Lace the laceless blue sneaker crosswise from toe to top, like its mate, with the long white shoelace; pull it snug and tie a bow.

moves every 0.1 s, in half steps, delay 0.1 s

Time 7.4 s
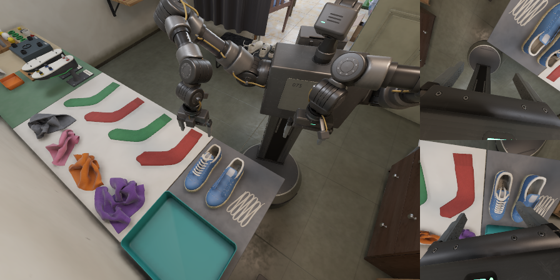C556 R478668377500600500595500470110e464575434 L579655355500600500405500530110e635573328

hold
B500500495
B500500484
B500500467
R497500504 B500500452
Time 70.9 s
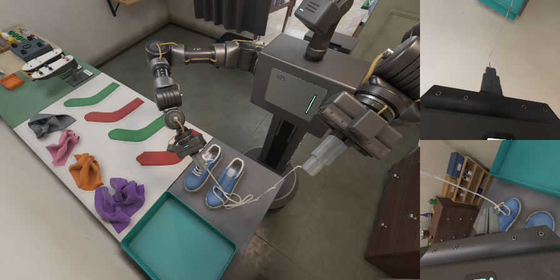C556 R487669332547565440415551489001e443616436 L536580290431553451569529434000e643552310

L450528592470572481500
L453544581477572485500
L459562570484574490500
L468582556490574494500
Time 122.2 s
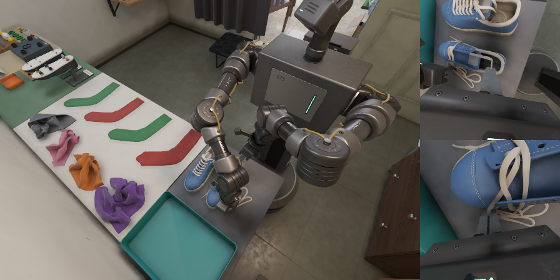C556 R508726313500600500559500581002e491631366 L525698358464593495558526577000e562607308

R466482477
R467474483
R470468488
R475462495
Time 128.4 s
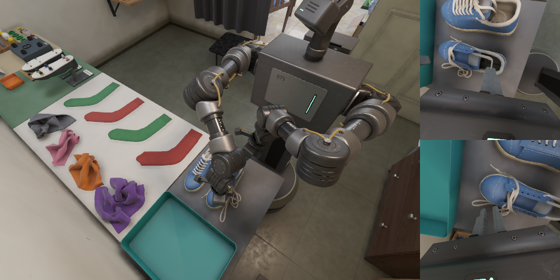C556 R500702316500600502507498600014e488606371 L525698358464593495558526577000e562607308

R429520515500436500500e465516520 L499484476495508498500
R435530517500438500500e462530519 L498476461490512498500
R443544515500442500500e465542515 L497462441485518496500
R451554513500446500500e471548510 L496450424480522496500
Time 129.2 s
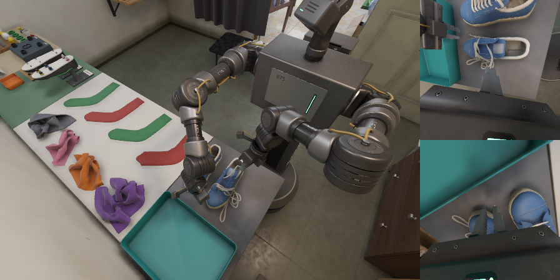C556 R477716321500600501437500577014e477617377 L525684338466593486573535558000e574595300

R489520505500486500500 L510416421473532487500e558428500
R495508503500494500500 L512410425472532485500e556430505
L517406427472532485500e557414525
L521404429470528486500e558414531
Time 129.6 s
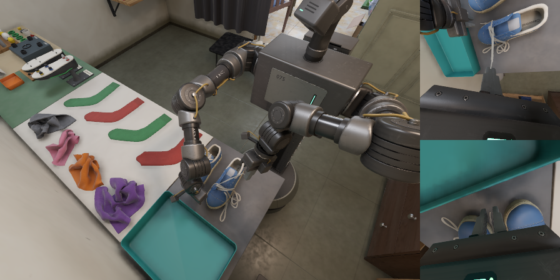C556 R475721322500600500428500570014e475622377 L526668322470593477586536535000e586580299

L525400438470524490500e562424530
L530400445472520494500e568428533
L538400447473514500500e580424538
L544398453474508506500e586432533
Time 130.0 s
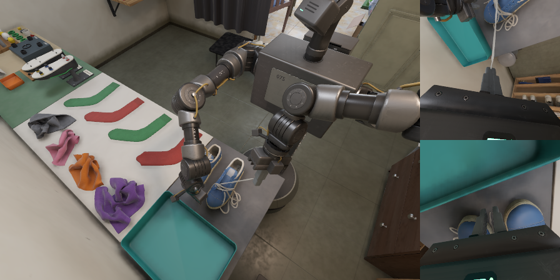C556 R475721322500600500428500570014e475622377 L531649310472589465593534512000e598564305

L548396458475504513500e592446523
L550396462476504514500e594458518
L549396460476502514500e596466517
L550396462476502514500e596474517
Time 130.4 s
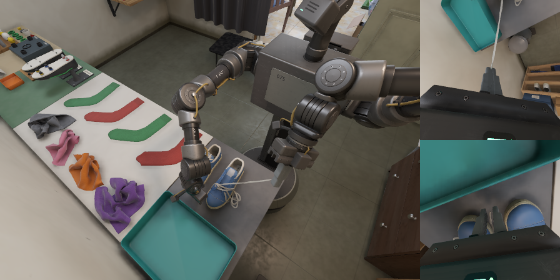C556 R475721322500600500428500570014e475622377 L540630301465580452591541502000e616553311

L547404463476502514500e589482513
L542414468479502513500e580488512
L534434474483500511500
L522452482488500508500
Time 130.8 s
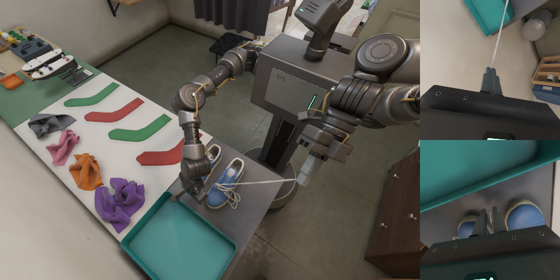C556 R475721322500600500428500570014e475622377 L549611294457568441587549493000e634549313

L513470489
L504486496496500502500
R500500500
hold
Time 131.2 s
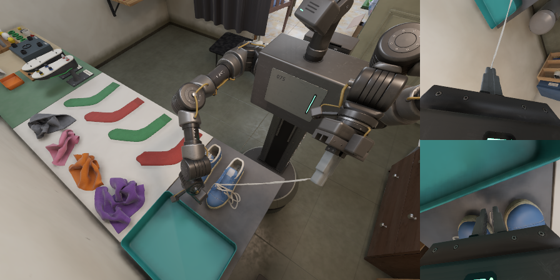C556 R475721322500600500428500570014e475622377 L552604292454563437585552490000e640549314

hold
hold
hold
hold
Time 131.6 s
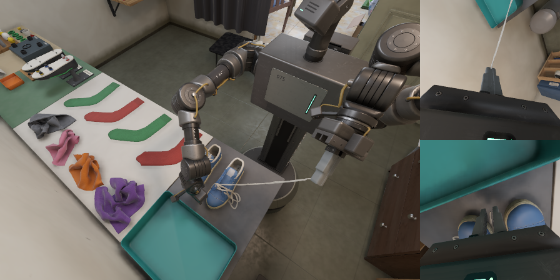C556 R475721322500600500428500570014e475622377 L552604292454563437585552490000e640549314

hold
hold
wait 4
L504492498
L508482494
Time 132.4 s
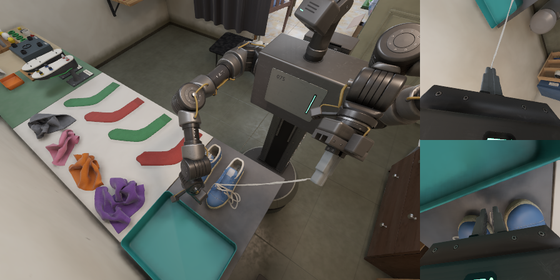C556 R475721322500600500428500570014e475622377 L552604292454563437585552490000e639549314

L514470488
L520462486
L523458484
L522456482
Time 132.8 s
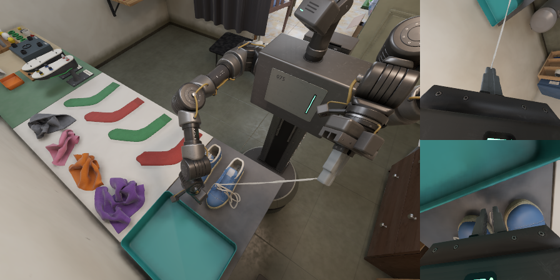C556 R475721322500600500428500570014e475622377 L555599290454563437585552490000e643549314

L522454482
L519456484e529498508
L516464487e523498511
L513474491
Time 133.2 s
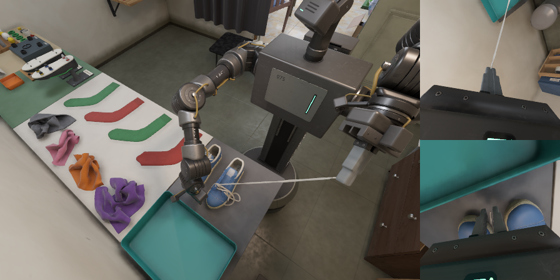C556 R475721322500600500428500570014e475622377 L559590286454563437585552490000e649550315

L507486496
hold
hold
L500500500
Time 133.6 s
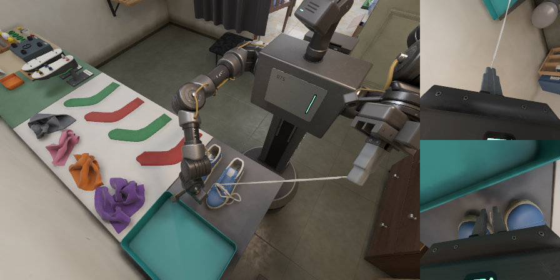C556 R475721322500600500428500570014e475622377 L561587285454563437585552490000e651549316

hold
hold
hold
hold
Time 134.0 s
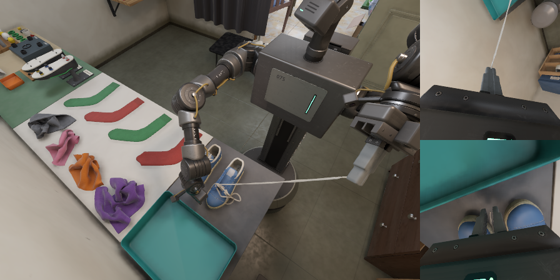C556 R475721322500600500428500570014e475622377 L561587285454563437585552490000e651549316

hold
hold
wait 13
R504502503500506500497
R506506504500514500500
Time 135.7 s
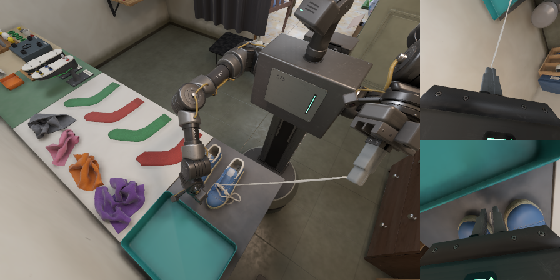C556 R475721322500600500428500570014e475622377 L561587285454563437585552490000e651549316

R511510508500524500500
R512514510500532500500
R514516511500534500500
R513518509500530500500
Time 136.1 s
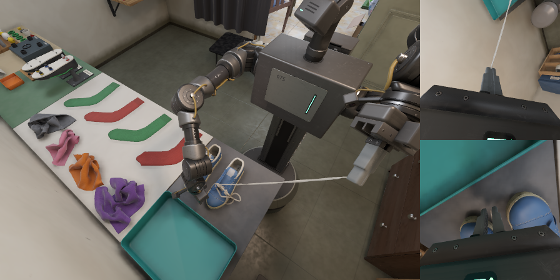C556 R477723324500600500441500581011e474623378 L561587285454563437585552490000e651549316

R510522506500520500500
R504526504500510500500
R501526502
R501522502
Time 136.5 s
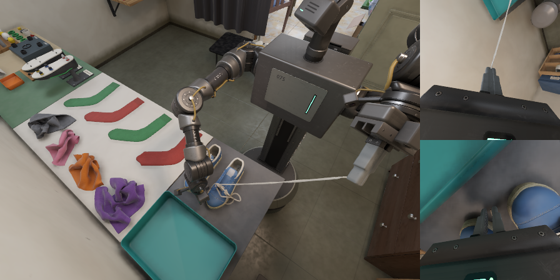C556 R479728325500600500451500587011e473627379 L561587285454563437585552490000e651549316

R500514500
R500510500500500500489
hold
hold
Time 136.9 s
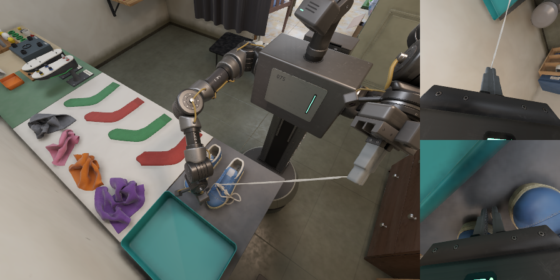C556 R479730325500600500451500587010e474629378 L561587285454563437585552490000e651549316

hold
hold
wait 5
R499496503
R498484505
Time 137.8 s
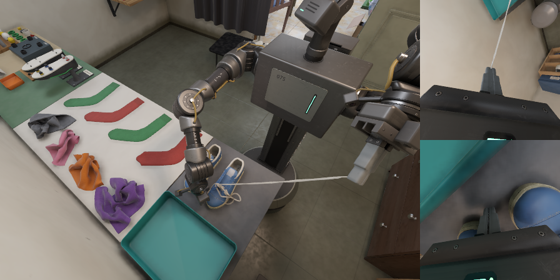C556 R479730325500600500451500587001e474630378 L561587285454563437585552490000e651549316

R498464505
R497444508
R498426510496498500500 L501498502
R500418509488494499500
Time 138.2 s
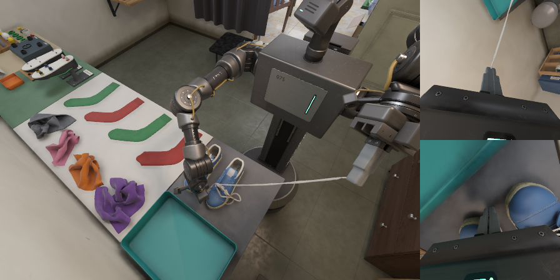C556 R478724326500600500452500587001e472625380 L561587285454563437585552490000e651549316

R501416511479488497500
R503416510467482496500
R506416508456476493500e428454607
R510416506447470493500e426468624
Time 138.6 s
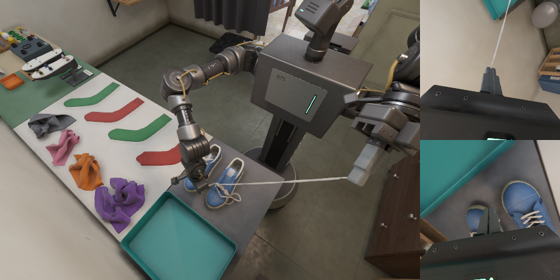C556 R479708328502599487445512583001e463614391 L561587285454563437585552490000e651549316

R512418505443466493500e432484628
R514418506443462493500e439504629
R514422506448458495500
R516424505453452496500
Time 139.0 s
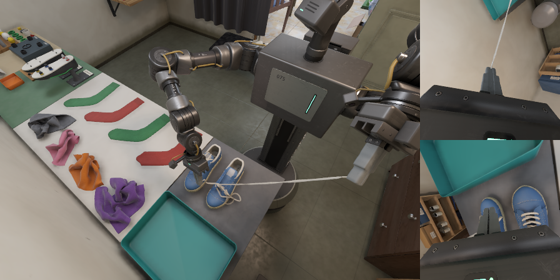C556 R481692329513588454431541559001e449610415 L561587285454563437585552490000e651549316

R518426504460446500500
R520428504465442502500
R520434504471444505500
R518446504478452504500
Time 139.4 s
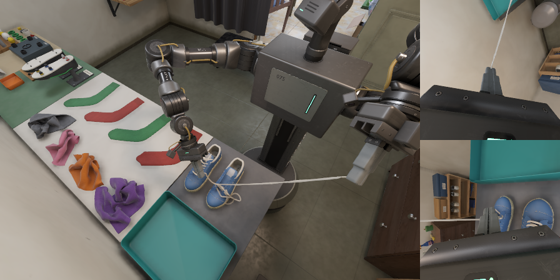C556 R484677330532572439417553519001e444612431 L561587285454563437585552490000e651549316

R513460504484464504500
R508474503489474501500
R504486500494486501500
Re502492499
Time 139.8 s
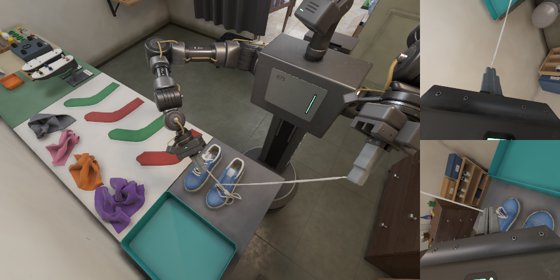C556 R487668331546566441415551490001e444612434 L561587285454563437585552490000e651549316

hold
hold
hold
hold
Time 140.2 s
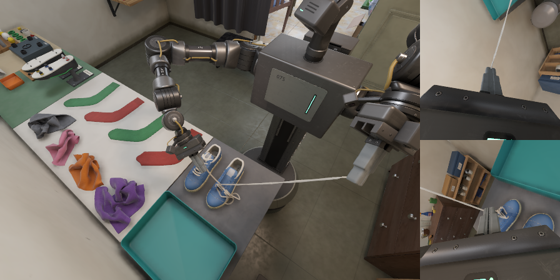C556 R487668331548565441415551487001e444610434 L561587285454563437585552490000e651549316

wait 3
R501500502
hold
R499498503
R494490505498506501500
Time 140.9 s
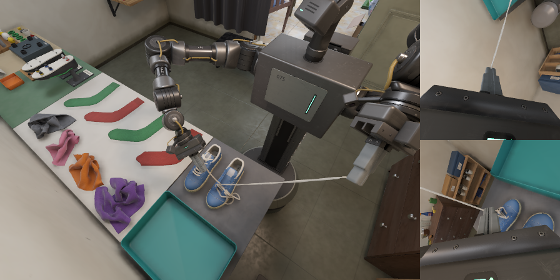C556 R487668331548565441415551488001e444611434 L561587285454563437585552490000e651549316

R486476512495514503500
R475456521490528503500
R464440531484538504500
R453422541479548504500
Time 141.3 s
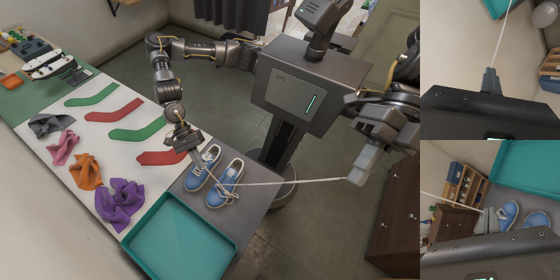C556 R484662334539563433413549496001e443610440 L561587285454563437585552490000e651549316

R445410547478556504500
R444404548478560504500e511472584
R444404548476560505500e516464572
R444404548476560505500
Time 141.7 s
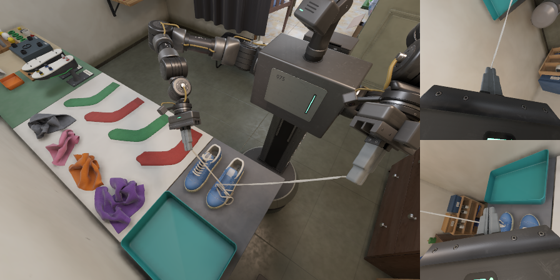C556 R473645343508552415415548521001e444606458 L560587285454563437585552490000e651549316

R444404548476560505500
R444404548478562504500
R445408547478560504500
R452416542479554504500e540402478
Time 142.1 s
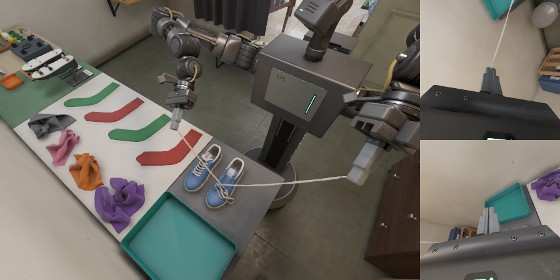C556 R462627352472538412427552546001e448597466 L560587285454563437585552490000e651549316

R458428537482548504500
R469444527488536504500
R477460521492526502500
R487482511496514502500
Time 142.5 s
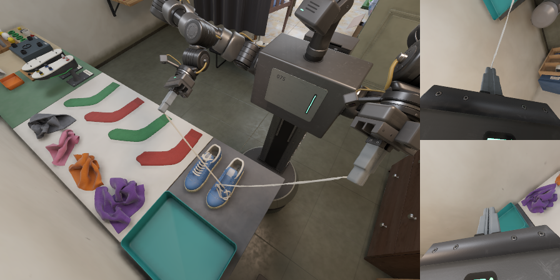C556 R455613359447527420441556558001e455580462 L561587285454563437585552490000e651549316

R493494504
hold
hold
hold
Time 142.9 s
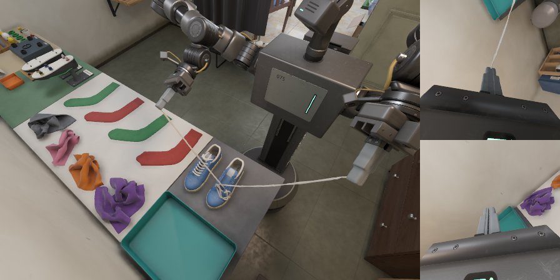C556 R454612360443526422443557560001e457576461 L561587285454563437585552490000e651549316

hold
hold
R502502499
hold
hold
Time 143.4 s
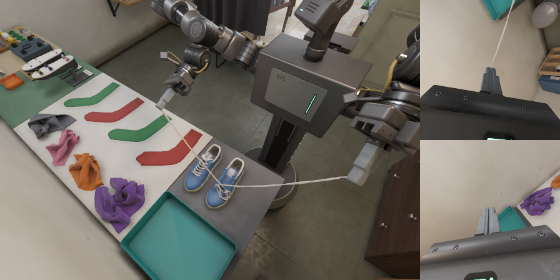C556 R454612360443526422443556560001e457576460 L561587285454563437585552490000e651549316

hold
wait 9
L493502508496508497500
L485502519491518496500
L470504535485532492500
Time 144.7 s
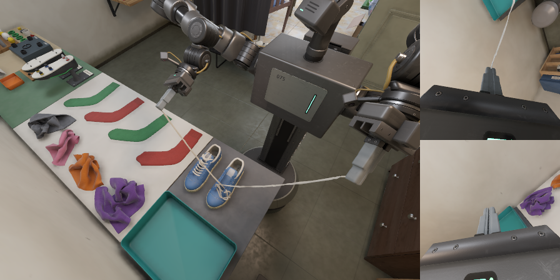C556 R454612360443526422443556560001e457576460 L560587286453562438585551487000e651549316

L462506548479542488500
L448510562472554485500
L440512572468562480500
L436512579465568479500e477512476
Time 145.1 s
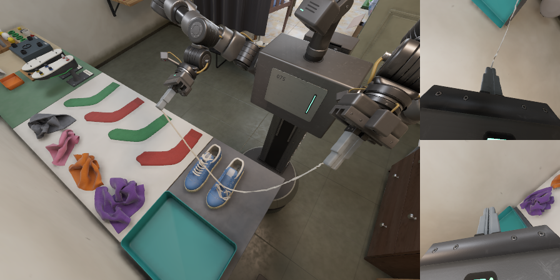C556 R454612360443526422443556560001e457576460 L552588296440558444580539455000e651550315

L435512580465570479500e472516471
L438516578467568483500e464524460
R500500500 L439524575470570484500e459530453
L447538569473570487500e465542444
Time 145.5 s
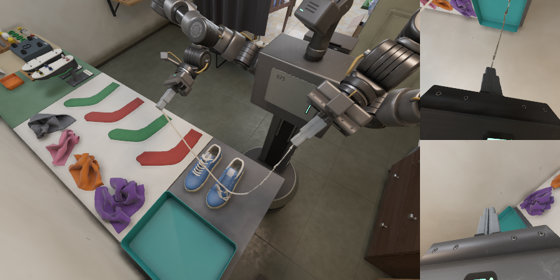C556 R454612360443526422443556560001e457576460 L539591311426556462554515417000e645553310

L452556560479570490500e474554435
L461576551487572496500e480576420
L468592543495572498500e485594411
L482600540498568501500
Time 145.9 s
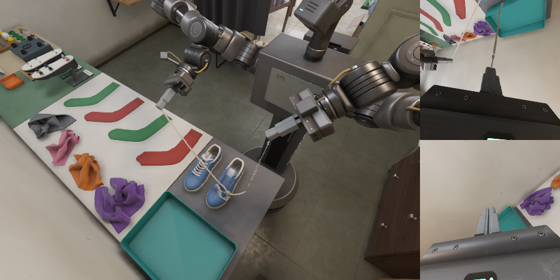C556 R454612360443526422443557560001e457576460 L530603323419557492510500401000e639562298

L495604543500566500500
L509600549500560500500
L523596555502556499500
L540592563502550499500e503578461
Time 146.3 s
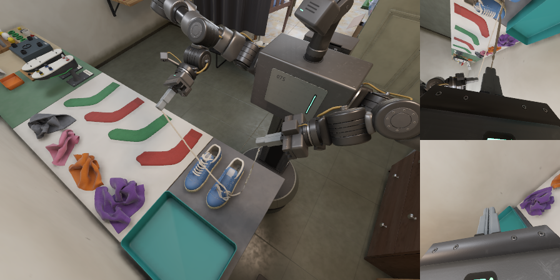C556 R454612360443526422443556560001e457576460 L529622332422558525468499405000e637582283

L552590564502546499500e507568470
L560586557500544500500e512564474
L562584547500542500500e516568474
L563584529502538499500e525570479
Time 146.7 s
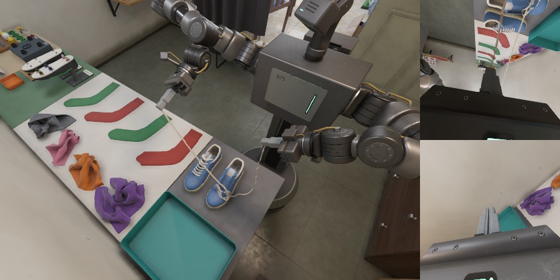C556 R454612360443526422443556560001e457576460 L539640343434557548441499419000e638596276

L564586511502532499500e536570482
L559584484502522499500
L551582463500512500500
L530582445500498500500
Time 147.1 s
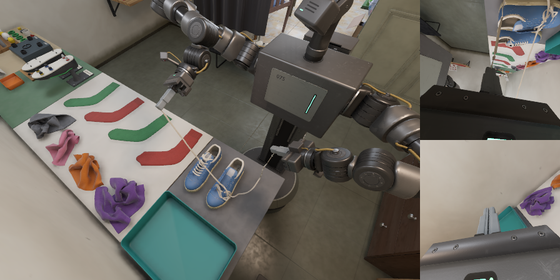C556 R454612360443526422443556560001e457576460 L551656344444557560427500432000e644609273

L510584435500488500500
L487584430499480498500
L471584429499474498500e506544499
L459584431499472498500e493540495
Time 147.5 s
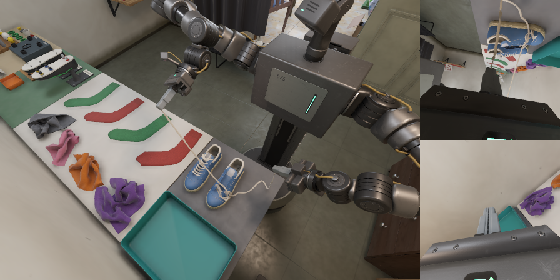C556 R454612360443526422443556560001e457576460 L552672331440557556432500426000e653621272

L453584432500470500500
L447584435497470499500
L444584436496466497500
L438584444496464493500
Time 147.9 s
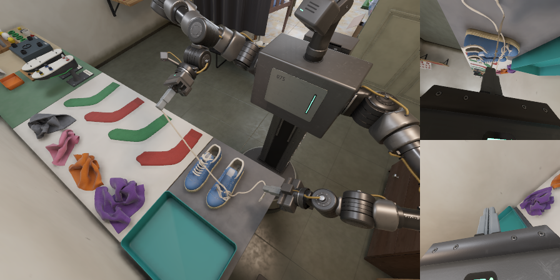C556 R454612360443526422443556560001e457576460 L543689318430558542448500415000e650630272

L433582451497460490500
L428582458495456485500e413530496
L427578465495454480500
L428572471495452471500
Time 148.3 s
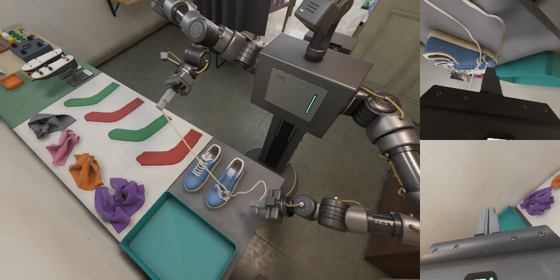C556 R454612360443526422443556560001e457576460 L530705309427565522472501404000e639639271

L432570476497450463500
L439560481497450454500
L447554484498454447500
L453546486500462437500
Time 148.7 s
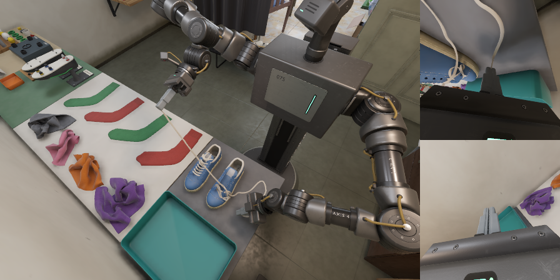C556 R454612360443526422443556560001e457576460 L518719304443582500504503400000e613639273

L461540488504470433500
L470532493508480436500
L478524496509488442500e369486597
L486516498507496456500e395488586
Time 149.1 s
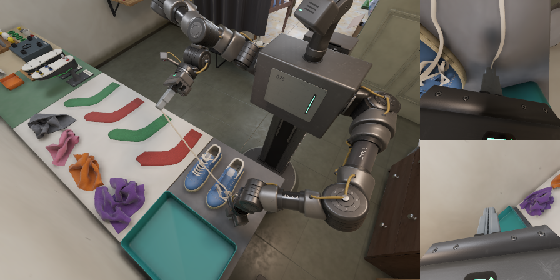C556 R454612360443526422443557560001e457576460 L511727302481598497522501403000e581634287

L488508499505498470500e423494570
Le462504539
L497500499499500494500
L500500500499500498500
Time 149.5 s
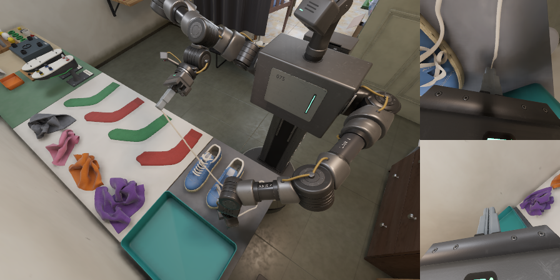C556 R454612360443526422443557560001e457576460 L509729302499600500524500403000e565633300

L500500500
hold
hold
L500500500500500500514
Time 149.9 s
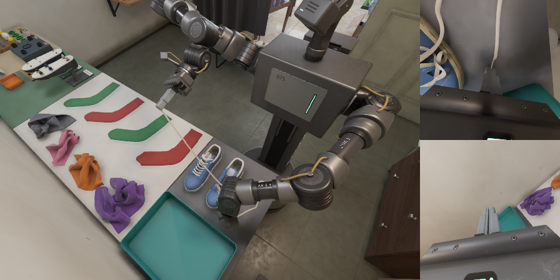C556 R454612360443526422443556560001e457576460 L509729302500600500524500403000e564633301

hold
hold
hold
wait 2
L500498500
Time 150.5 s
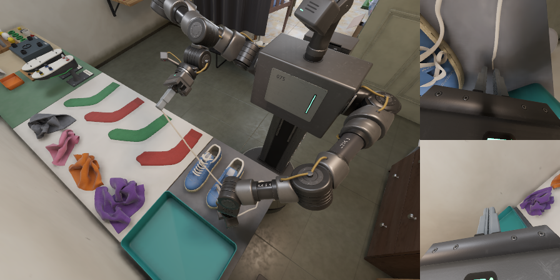C556 R454612360443526422443556560001e457576460 L509729302500600500524500403014e564633301

L500492500
L500482500
L503472501501492502500
L506464504504482503504
L511458508506466504500
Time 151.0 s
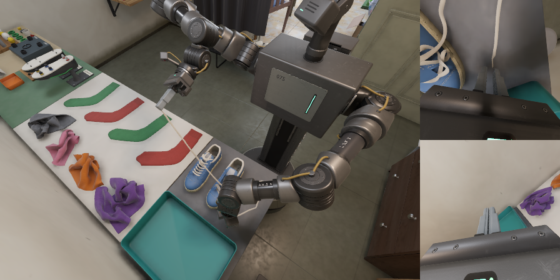C556 R454612360443526422443556560001e457576460 L509726302500600500525500403014e565631300

L514454511510452502500
L516456514513436503500e534480465
L519458515513424504500e544484462
L521462519515416504500e548492458
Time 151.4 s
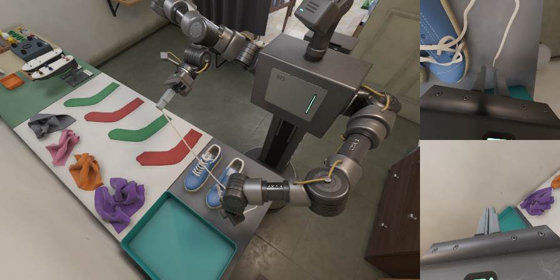C556 R454612360443526422443556560001e457576460 L512718304497600505552506415018e570628295

L522462518515414504500e551488459
L522468518517416503500e550490462
L519466520517416503500
L518474522521418501500
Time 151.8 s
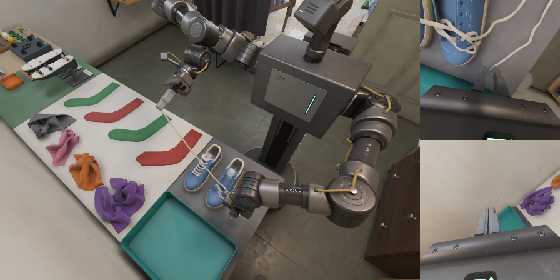C556 R454612360443526422443556560001e457577460 L516711307489599511589515457018e580625287

L516482523522418500500
L512488523526418498500
L511494526528418497500
L510498529532418497500
